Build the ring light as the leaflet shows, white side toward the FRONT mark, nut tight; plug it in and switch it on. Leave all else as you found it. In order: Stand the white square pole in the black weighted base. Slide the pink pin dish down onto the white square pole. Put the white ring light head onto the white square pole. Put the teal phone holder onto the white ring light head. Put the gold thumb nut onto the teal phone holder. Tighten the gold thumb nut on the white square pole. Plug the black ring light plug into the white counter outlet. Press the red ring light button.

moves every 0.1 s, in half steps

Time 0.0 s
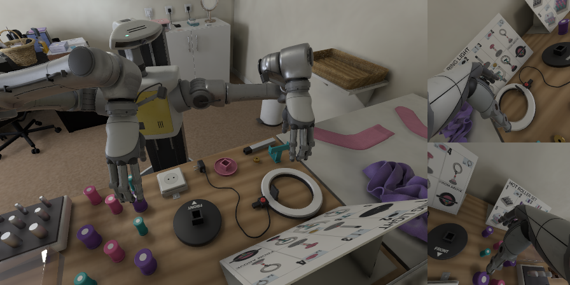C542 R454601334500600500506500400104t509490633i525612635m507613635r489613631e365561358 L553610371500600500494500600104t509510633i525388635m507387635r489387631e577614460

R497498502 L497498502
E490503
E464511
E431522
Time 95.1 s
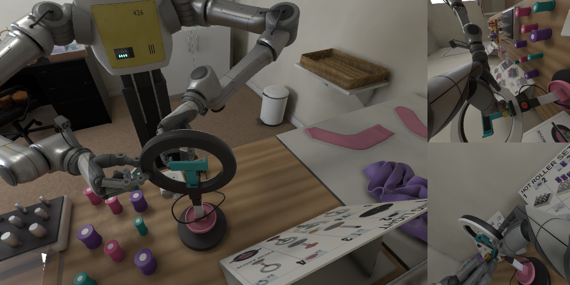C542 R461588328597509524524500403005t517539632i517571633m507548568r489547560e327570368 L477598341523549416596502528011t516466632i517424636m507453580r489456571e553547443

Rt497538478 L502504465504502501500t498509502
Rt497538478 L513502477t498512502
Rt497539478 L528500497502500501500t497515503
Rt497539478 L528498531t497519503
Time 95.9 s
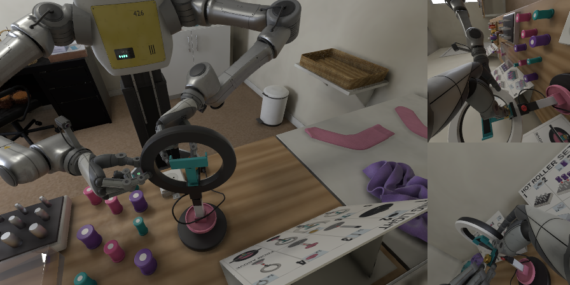C542 R461588328597509524524500403005t517539633i517571633m507548568r489547560e327570368 L475597345522551417596502527031t512486635i517424636m507453580r489456571e554544444

Rt497539477 L509502482t502490499
Rt497539477 L518500481t502489499
Rt497539477i511441460 L512500479t502491499
Rt497539477 L500502471t502491499
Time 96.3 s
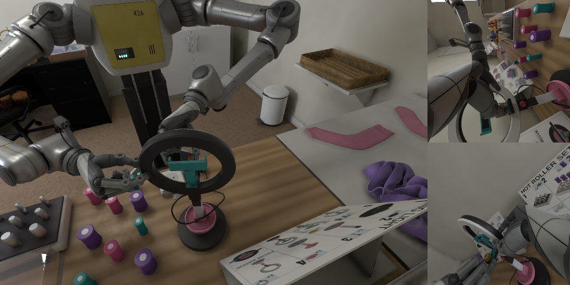C542 R461588328597509524524500403005t517539632i517571633m507548568r489547560e327570368 L478598341523551417596502528026t513481635i517424636m507453580r489456571e553545443

Rt496538478 L496502466t502490499
Rt496538478 L505504474t502488499
Rt496538478 L518504491t503485499
Rt496539478 L516502523t503484499
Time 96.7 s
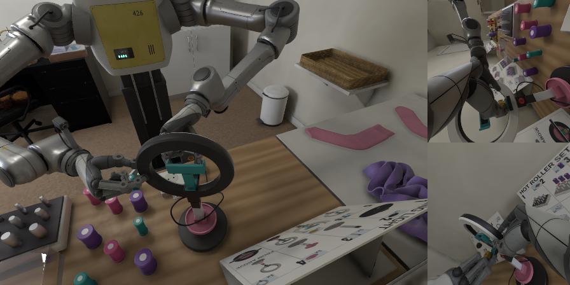C542 R460589327597509523523501403005t517539632i517571633m507548568r489547560e326571369 L480598339524551417596501528024t514479634i517424636m507453580r489456571e553545443

Rt496539478 L499498548t503484498
Rt497538478 L471494540t503486498
Rt496537479 L452492518
Rt496537479 L474496495t500499500
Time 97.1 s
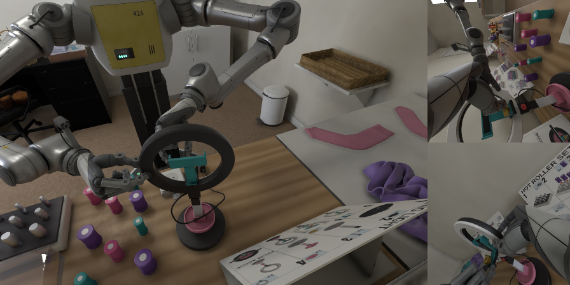C542 R461588328597509524524500403004t517540632i518572633m507548568r489547560e326570368 L474597345522551417596502527010t516465633i517424636m507453580r489456571e554545444

Rt496537479 L511502481t499506501
Rt496537479 L522502478t499509502
Rt496537479 L513500480t498510502e494502491
Rt496537479 L506500473t498513502e488504482
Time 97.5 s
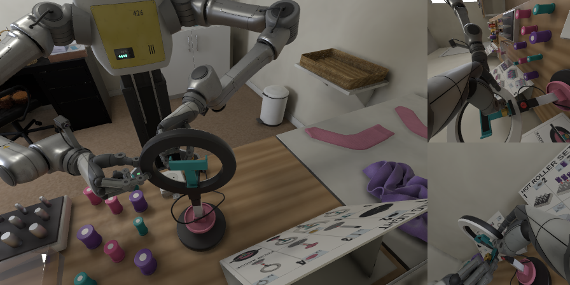C542 R461588328597509524524500403004t517540632i517572633m507548568r489547560e327570368 L477598341522551417596502527010t516465633i517424636m507453580r489456571e553545443

Rt496537479 L502502468t498514502e488504482
Rt496538478 L513502477t497515502
Rt496538478 L526500498t497517502
Rt496539477 L526496529t496521503
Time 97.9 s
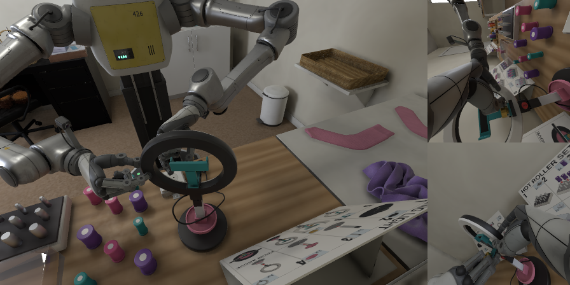C542 R461588328597508524524501403005t517539632i517571633m507548568r489547560e327571368 L478598338522551417596502526005t517460631i517424636m507453580r489456571e552545442

Rt496539477 L515494553t496526504
Rt497539477 L487494542t495529504
Rt497539477 L463496516t497517502
Rt496538478 L478500493t501494500
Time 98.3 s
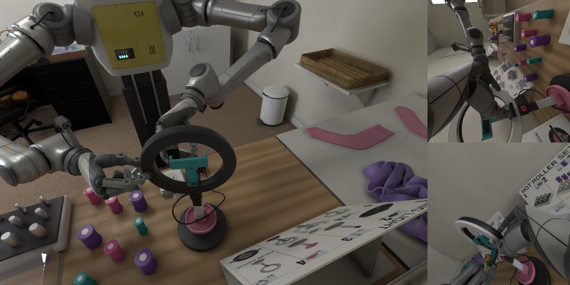C542 R461588328597509524524500403004t517540632i518571633m507548568r489547560e327570368 L475598345522551417596502527033t512488635i517424636m507453580r489456571e554545444

Rt496538478 L509500482t502488499
Rt496538478 L518500481t502488499
Rt496538478 L512500479t502491499
Rt496538478 L500502471t502491499
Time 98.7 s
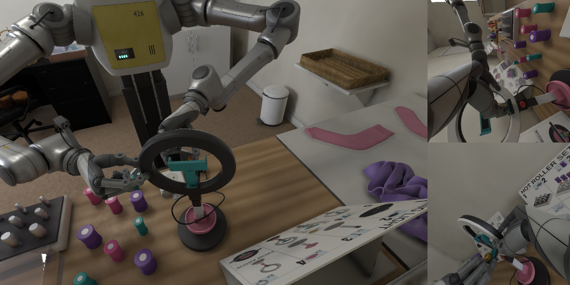C542 R461588328597509524524500403005t517539632i517572633m507548568r489547560e327570368 L478598341523551417596502528026t513481635i517424636m507453580r489456571e553545443

Rt496538478 L495502468t502490499
Rt496538478 L504504476t502487499
Rt496538478 L518504491t503484498
Rt496538478 L516502523t503483498
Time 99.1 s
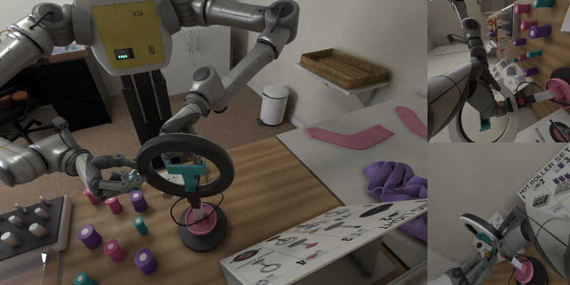C542 R460589327597509523523501403005t517539632i517572633m507548568r489547560e326571368 L480598339524551417596501528022t514477634i517424636m507453580r489456571e553545443

Rt496538478 L502498547t503485498
Rt496538478 L474494538e502500504
Rt496537478 L453494517e483498474
Rt496537479i510439460 L474498495t500502501e486502478
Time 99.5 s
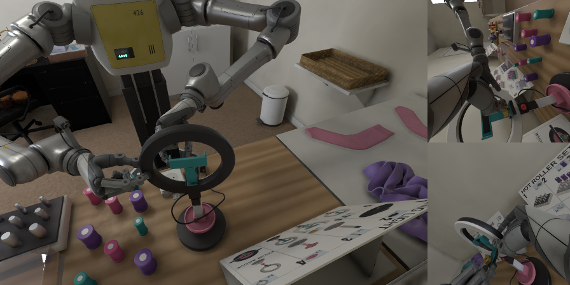C542 R461588328597509524524500403004t517541632i518572633m507548568r489547560e327570368 L474598345522551417596502527010t516465632i517424636m507453580r489456571e553545444

Rt496537479 L509502482t499507502e496506495
Rt496537479 L521500480t499509502
Rt496537479 L513500480t499509501
Rt496537479 L506502473t498512502
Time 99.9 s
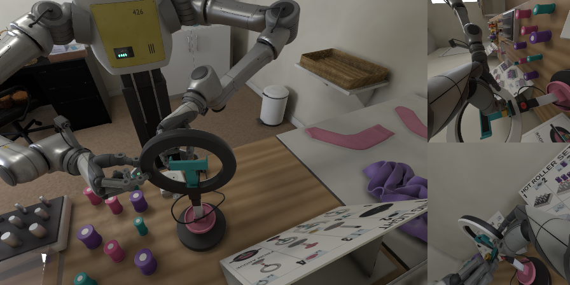C542 R461588328597509524524500403004t517540632i517573634m507548568r489547560e327569368 L477598341522551417596502527010t516465633i517424636m507453580r489456571e553545443

Rt496537479 L503502466t498513502
Rt496537478 L516502477t498514502
Rt496538478 L526500498t497517502
Rt496538478 L528498531t497520503
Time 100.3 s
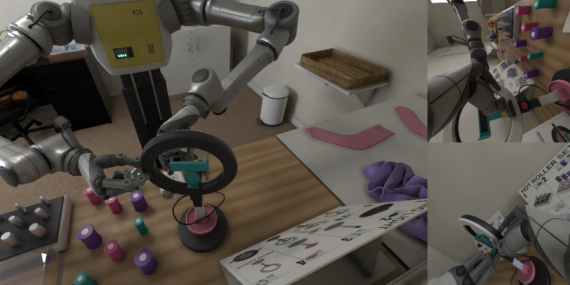C542 R461588328597508524524501403005t517539632i517572634m507548568r489547560e327571368 L478598338522551417596502526006t517461631i517424636m507453580r489456571e552546442

Rt496538478 L515494553t496525504
Rt496538478 L487494544t495528504
Rt496538478 L463496516t497516501
Rt496538478 L477498492t501495499
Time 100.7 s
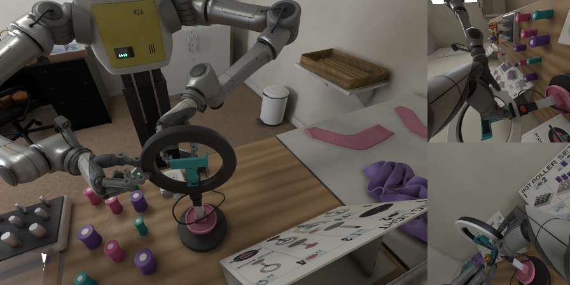C542 R461588328597509524524500403004t517540632i518572634m507548568r489547560e327570368 L475598345522551417596502527032t512487635i517424636m507453580r489456571e554545444

Rt496538478 L509500479t502488499
Rt496538478 L519500479
Rt496538478 L511498481t502491500
Rt496538478 L501500474t502491500
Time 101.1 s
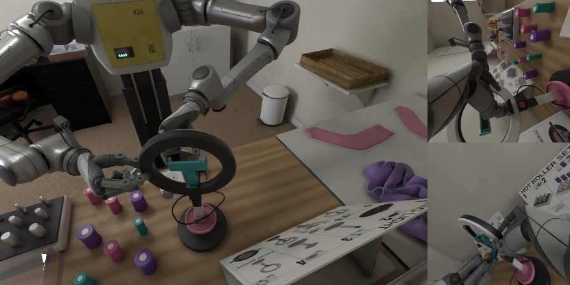C542 R461588328597509524524500403005t517540632i517572634m507548568r489547560e327569368 L478598341523551417596502528027t513482635i517424636m507453580r489456571e553546443

Rt496538478 L495502468t502489499e486502478
Rt496538478 L505504474t502487499
Rt496538478 L517504489t503484499
Rt496538478 L514502514t503483498
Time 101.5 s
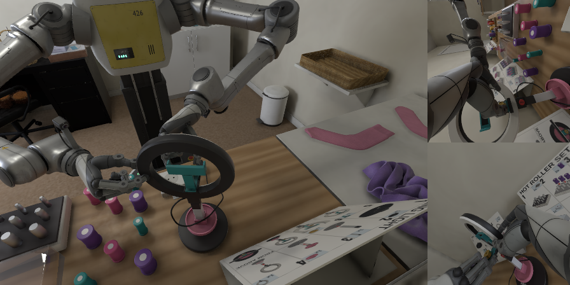C542 R460589327597509523523501403005t517540632i517572633m507548568r489547560e326571368 L480598339524551417596501528022t514477634i517424636m507453580r489456571e552545442

Rt496538478 L505500532t503485498
Rt496538478 L496498524t502488498
Rt496537478 L494496508
Rt496537479 Lt501495499
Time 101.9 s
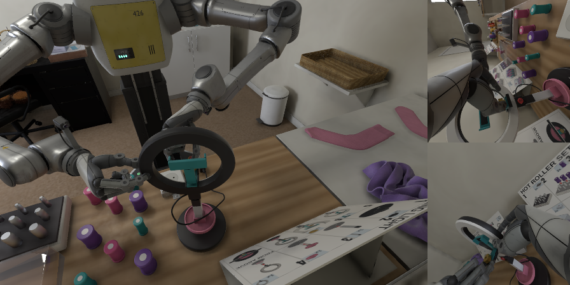C542 R460588327597509524524500403004t517541632i518573634m507548568r489547560e326570368 L480598343523551417596502527015t515470634i517424636m507453580r489456571e555545445

Rt496536479
Rt496536479 Lt501496500
Rt496536479 Lt501497500
Rt496536479 Lt500498500
Rt496536479 Lt500499500
Rt496536479
Rt496536479 Lt500500499
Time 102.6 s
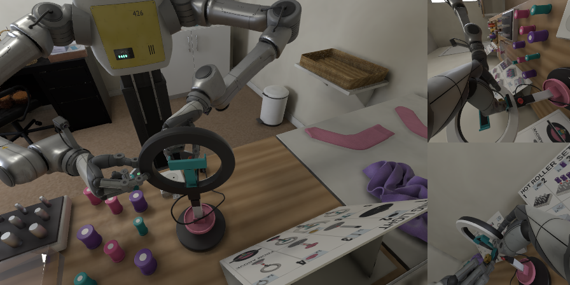C542 R460588327597509524524500403004t517541632i518573634m507548568r489547560e326570368 L480598343523551417596502527016t515471634i517424636m507453580r489456571e555545446

Rt496536479
Rt498530485i508447471 Lt500501500
Rt497512496i502478494 L498496503t499504500i499497500
Rt500499500i500501500 L497492508t499505501i500497500
L498490511t499505500
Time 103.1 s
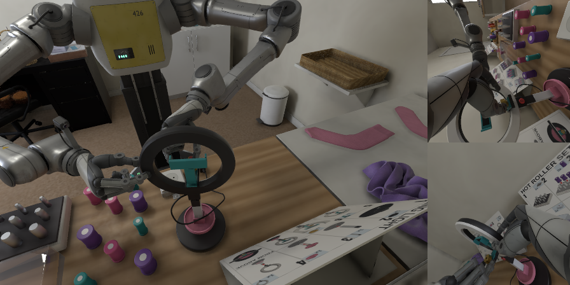C542 R460588328597508524524500403008t516536633i517572634m507548568r489547560e327570368 L479597343522551417596502527022t514475634i516422636m507453580r489456571e555545446

L497492512t499504500i500499500
Rt500501499i500501500 L497494512t500502500
Rt500499499i500502500 L499496509
Rt499492500i500508500m500499503r500499503 Lt500499500
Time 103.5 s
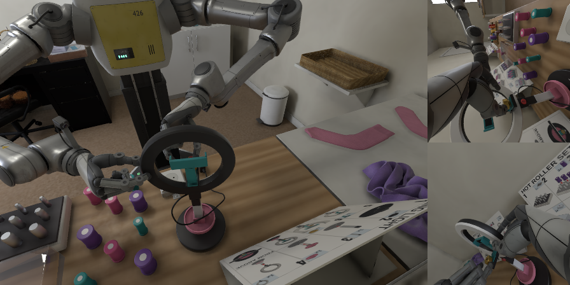C542 R460588328597508525525500403009t517537632i517576634m507548568r489547560e327569368 L479597345522551417596502527025t514478634i516421636m507453580r489456571e555544447

Rt497481501i500514501m500499506r500497506
Rt497481502i499513501m500498508r500497507
Ri499507501m499500507r500498507
Ri499501500m499500506r500499505
